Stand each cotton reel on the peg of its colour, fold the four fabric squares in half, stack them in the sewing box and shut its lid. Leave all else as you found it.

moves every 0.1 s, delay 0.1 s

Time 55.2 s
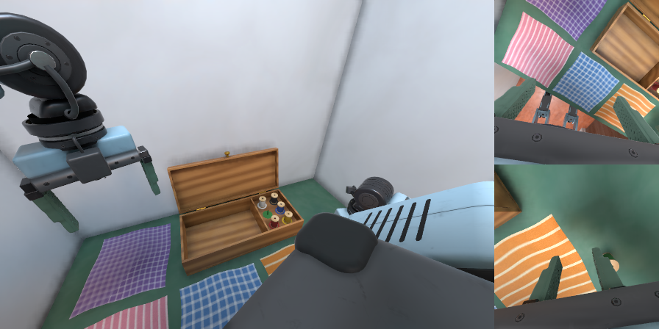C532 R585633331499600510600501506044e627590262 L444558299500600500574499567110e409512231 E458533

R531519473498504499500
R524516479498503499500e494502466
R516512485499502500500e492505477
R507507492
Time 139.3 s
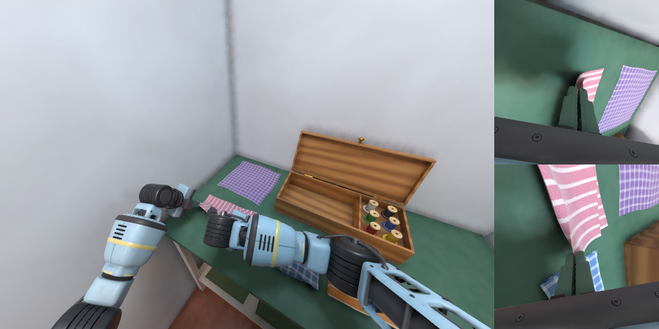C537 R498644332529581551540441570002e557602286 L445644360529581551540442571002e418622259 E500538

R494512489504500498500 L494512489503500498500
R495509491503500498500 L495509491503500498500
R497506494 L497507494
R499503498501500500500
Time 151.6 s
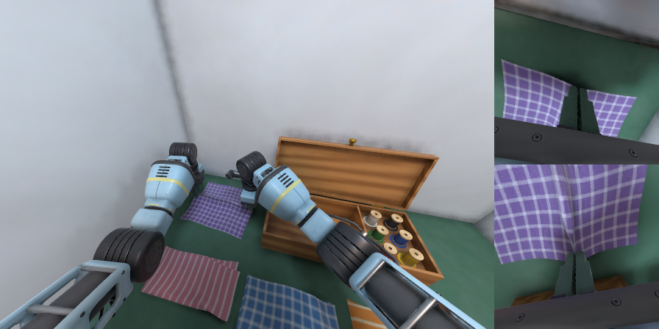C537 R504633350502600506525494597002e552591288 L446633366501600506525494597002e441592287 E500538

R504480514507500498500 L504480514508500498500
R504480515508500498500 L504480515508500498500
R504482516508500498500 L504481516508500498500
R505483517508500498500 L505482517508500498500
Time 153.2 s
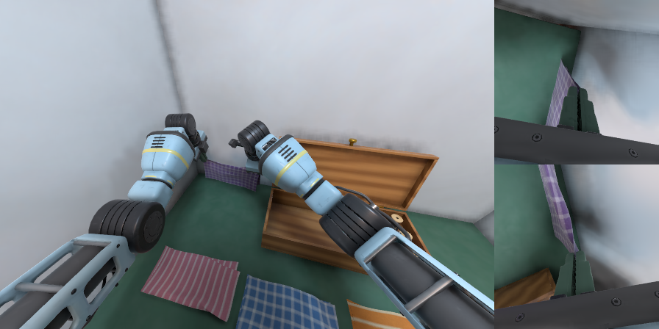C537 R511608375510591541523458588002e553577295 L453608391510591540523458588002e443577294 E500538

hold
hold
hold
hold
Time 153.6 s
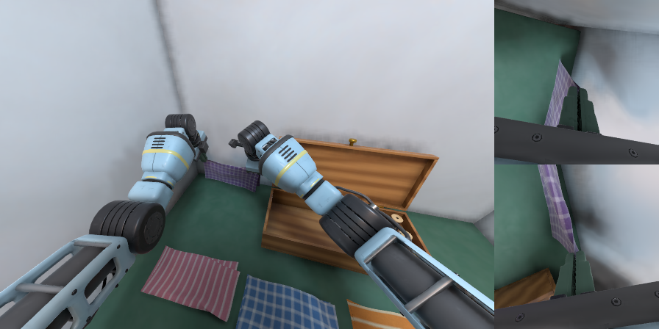C537 R511608375510591541523458588002e553577295 L453608391510591540523458588002e443577294 E500538

hold
hold
hold
hold
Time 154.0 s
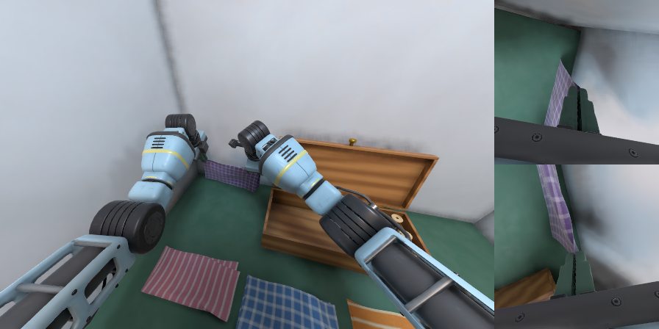C537 R511608375510591540523458588002e553577295 L453608391510591540523458588002e443577294 E500538

hold
hold
hold
hold
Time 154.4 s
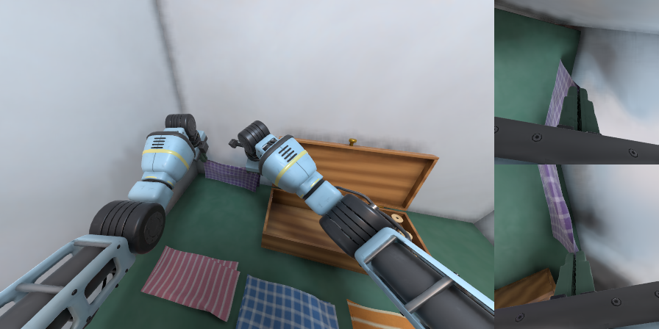C537 R511608375510591540523458588002e553577295 L453608391510591540523458588002e443577294 E500538

hold
hold
hold
R499503496 L499504496
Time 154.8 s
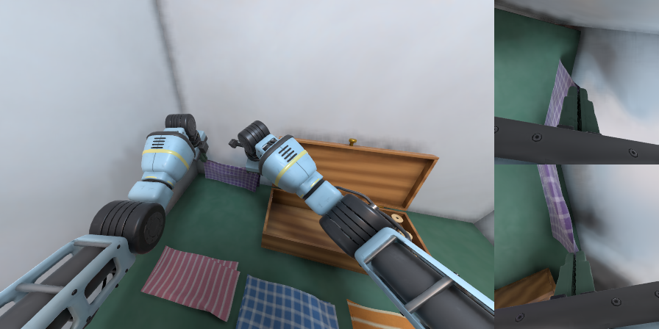C537 R511608375510591540523458588002e553577295 L453608391510591540523458588002e443577294 E500538

R499507492499500500500 L498507492
R498511489 L498510489499500500500
R497511487 L497511487
R497513485499500500500 L496513485499500500500
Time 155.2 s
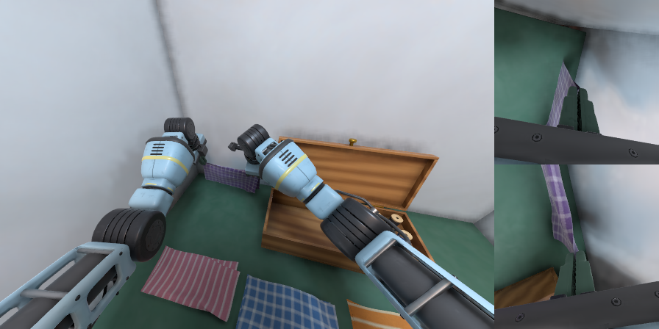C537 R510610372510591540523459588002e554580294 L452610388510591540523459588002e443582292 E500538

R496512485 L496513485
R496511485499500500500 L497512485499500500500
R496512485 L496512485
R496512486499500500500 L496512486499500501500
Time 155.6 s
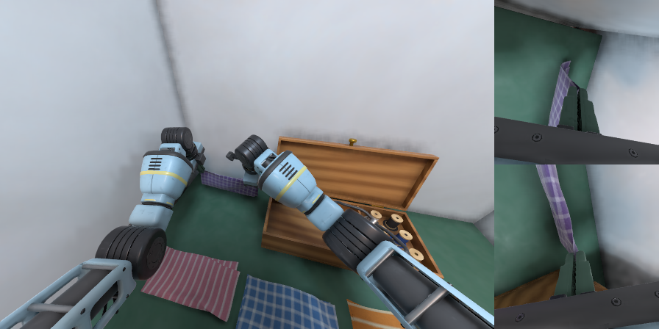C537 R508616365510592539523460589002e556586291 L451616381510592539523460589002e442592287 E500538

R497513486 L496513486
R497512486499500501500 L496513486499500500500
R496513486 L496513486
R496513486499500500500 L496513487499500500500
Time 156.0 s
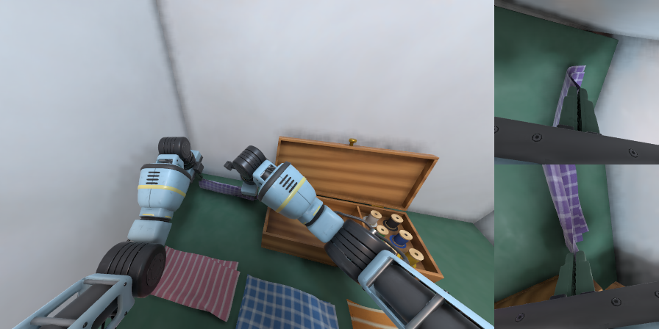C537 R507622358509592537523461589002e558592288 L449622374510592538523461589002e441601281 E500538

R496514487 L496514487
R496514487499500500500 L497514487499500500500
R497514487 L497514487
R497514487 L497514487
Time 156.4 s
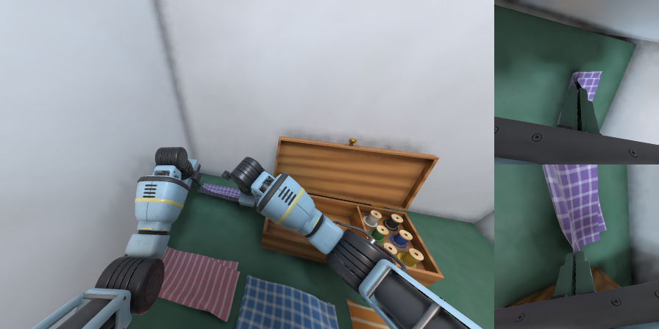C537 R505627353510593536523462590002e558596286 L447627369509593537523462590002e440606277 E500538

R497514488 L497514488e494512488
R497514488 L497515488
R497514489 L497514489
R498511491 L497511491
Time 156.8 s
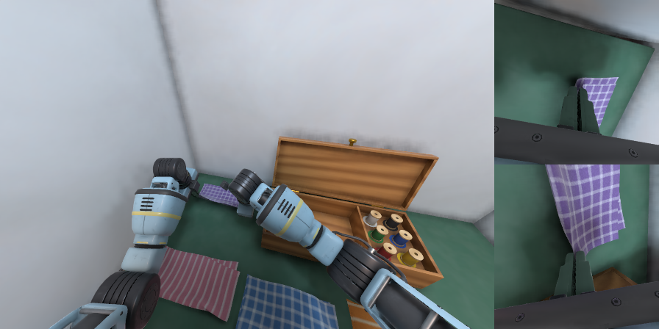C537 R504634347510593536523463590002e559602282 L446635363509593536523463590002e438613270 E500538

R498506494 L498507495
R499504497 L499504497
L500501499
hold
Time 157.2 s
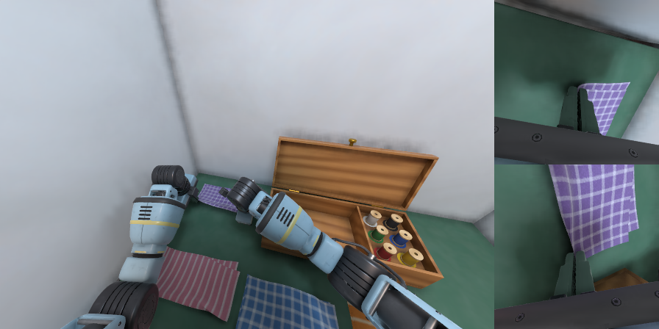C537 R503637344509593536523463590002e559603281 L445637360509593536523462590002e438614269 E500538

hold
R500500500500500500518 L500500500500500500518
hold
hold
hold
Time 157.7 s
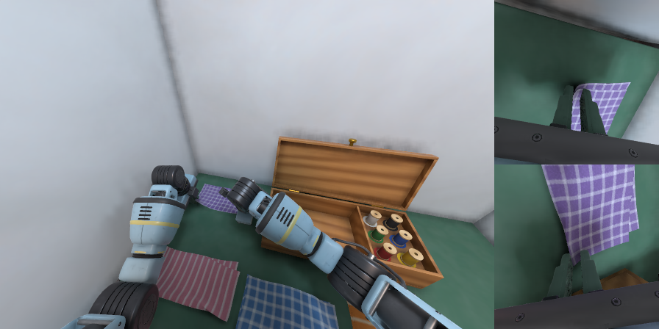C537 R503637345509593536523463590020e559603281 L445637360509593536523463590020e438614269 E500538

hold
hold
R499492498500500500508 L499493498500500500508
R498486495499500500500 L499486495499500500500
R498488495495500501500e500493506 L499487495495500502500
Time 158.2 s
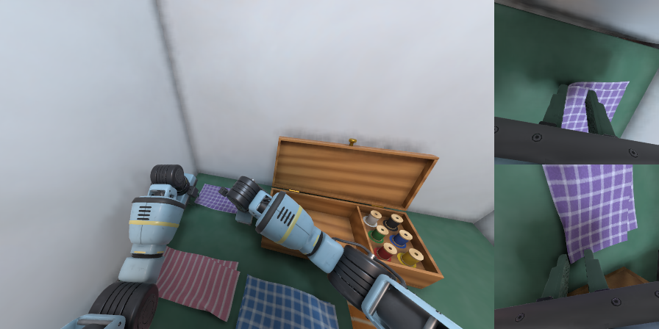C537 R503634343509593536523463590028e559602281 L445634359509593536523463590028e438614269 E500538

R499494496491500503500 L499493497491500503500
R500497498489500503500 L499497498489500503500
R500497499489500503500 L500497498489500503500
R500498499489500503500 L500497498489500503500
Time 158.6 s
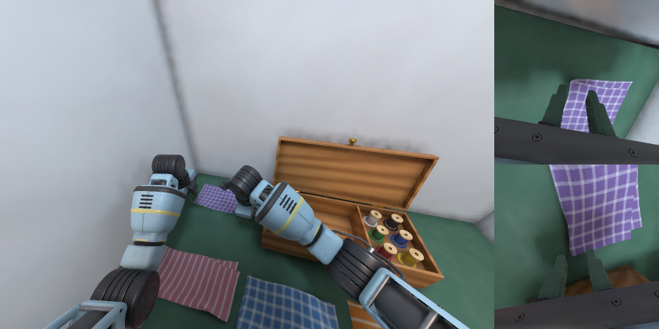C537 R502632342505598521524478595028e557599283 L444632358505598521524478594028e438608275 E500538

R500498500490500503500 L500498499489500503500
R500498501490500503500 L500499501489500503500
R500500502489501502500 L500499501490501503500
R500500502492500502500 L500499501492501502500
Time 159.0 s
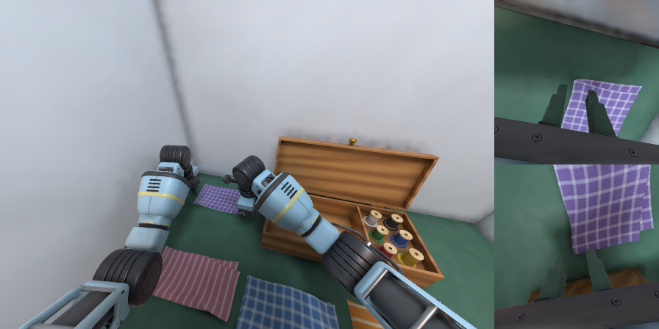C537 R502631342502600507525493597028e555596285 L444631358501600507525493597028e439602281 E500538

R500499502495500502500 L500500501495500501500
L501500501498500501500
hold
L500500500
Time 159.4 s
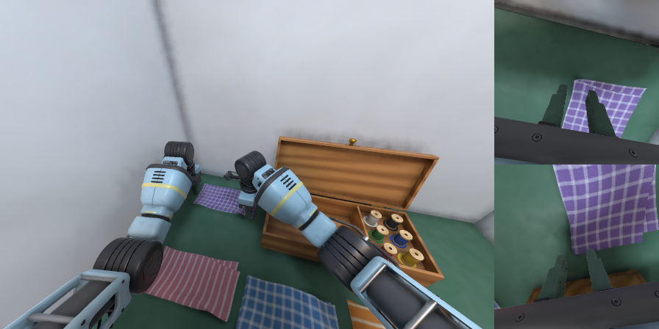C537 R502631343500600500525500597028e553593287 L445631358500600500526500597028e440597284 E500538

hold
R500501500
R500504499 L499505499
R500508498 L499510498499499500500
R500512499 L499514499
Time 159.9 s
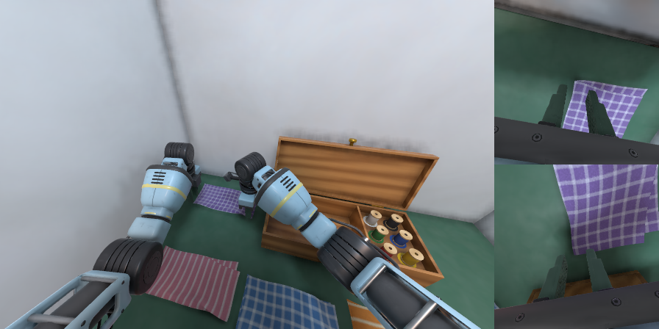C537 R502633343500600500525500597028e553594286 L444633358500600500525500597028e440598284 E500538

R500514500 L499515500500500499500
R500512499 L499513500
R500508499 L500508499
R500504500500500499500 L500504500
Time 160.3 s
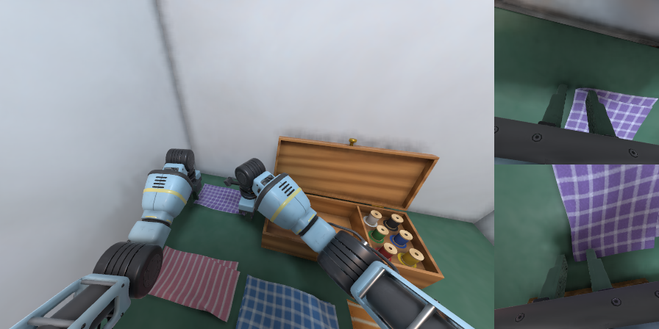C537 R502638342500600500525500597028e553596285 L444639358500600500525500597028e439599283 E500538

hold
L500500500
hold
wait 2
R500501500 L500502500
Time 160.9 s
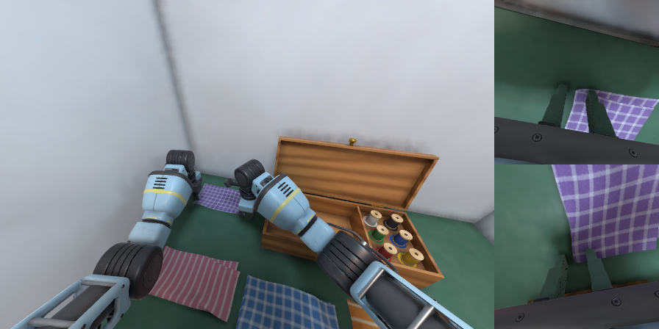C537 R502638342501600500526500597028e553596285 L444639358500600500525500597028e439599283 E500538

R500503500 L500504500
R501505500 L500504500
R500504500 L500503500
hold
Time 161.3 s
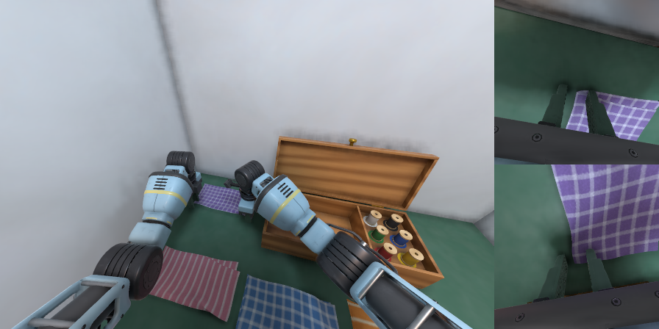C537 R502639343500600500525499597028e553596285 L444640358500600500525500597028e439599283 E500538

hold
R500502500499500500493 L500502500500500500493
hold
R500502500500500500493
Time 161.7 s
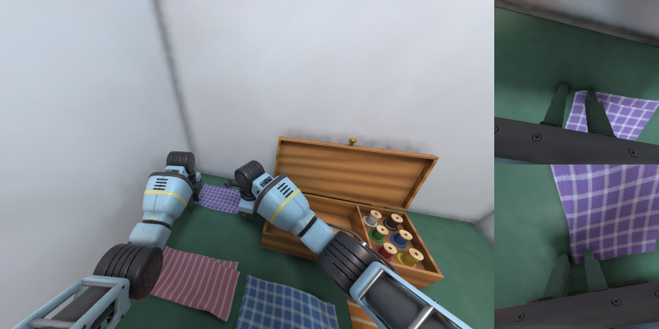C537 R502639343501600500525500597021e553596285 L444640358500600500525500597021e439600282 E500538

L500502500499500500493
R500502499499500500494
L500502499500500500494
R500503500500500500497
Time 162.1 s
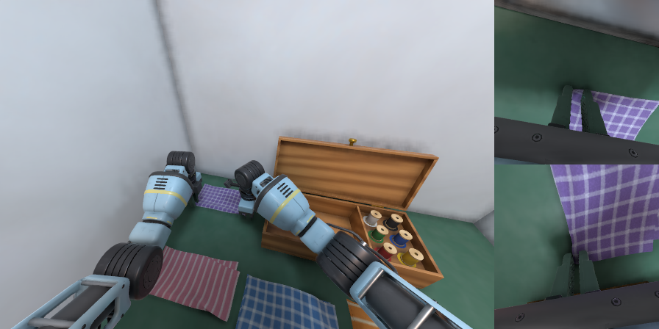C537 R502639343501600500525500597009e553596285 L444640358501600500525500597007e439600282 E500538

L500502499499500500497
R500503499499500500497
L499502500
hold
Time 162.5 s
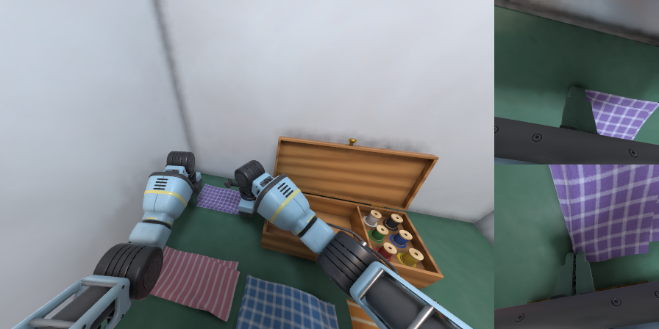C537 R502639343500600500525500597002e553596285 L444640358501600500525500597000e439599283 E500538

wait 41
L499502500500500501524
hold
hold
hold
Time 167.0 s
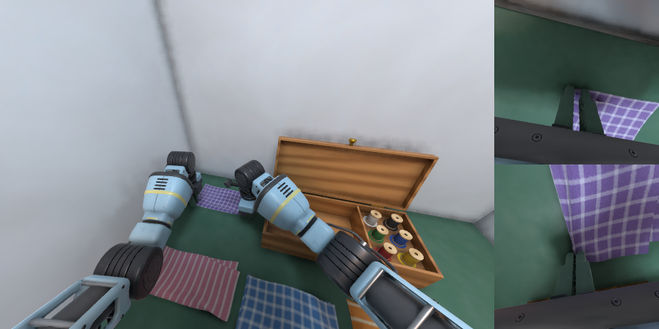C537 R502639343500600500525500597002e553596285 L444640358500600500525500597023e440600283 E500538

hold
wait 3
L501496502
L501491503
L501492502
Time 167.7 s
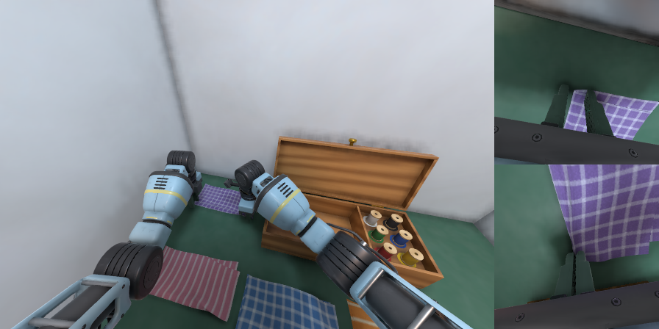C537 R502639343500600500525500597002e553596285 L444639358500600500525500597024e440599283 E500538

hold
R500503500500500500500
hold
L500500501500500500512
L502500504
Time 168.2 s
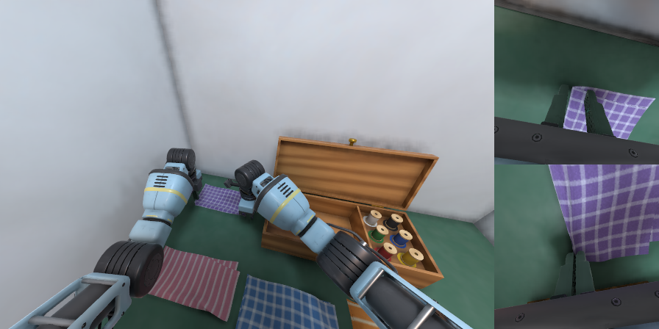C537 R502639343500600500525500597002e553596285 L444638358500600500525500597024e440598283 E500538

L505501508501499499500
L507501511502499499500
L507502511503500500500
L504503508
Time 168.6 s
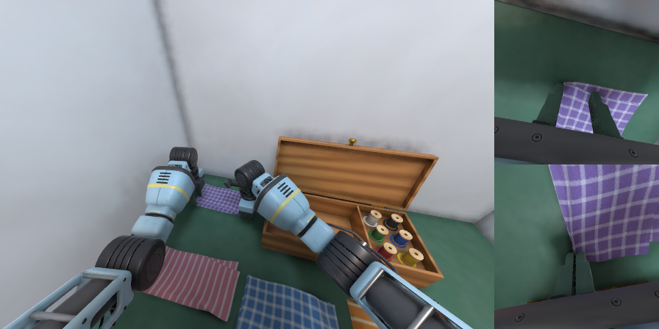C537 R502639343500600500525500597002e553596285 L447638363501600503525497597036e441595285 E500538

L501504503501500500500
L500503501
hold
hold
